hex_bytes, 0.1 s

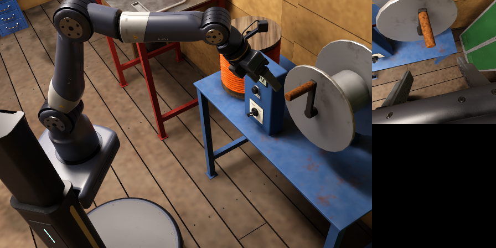R 134 667 782, 55 84 2, 49 -30 -82, 80. Camera 1865, -9 71 69, 99 12 0

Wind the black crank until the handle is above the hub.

done
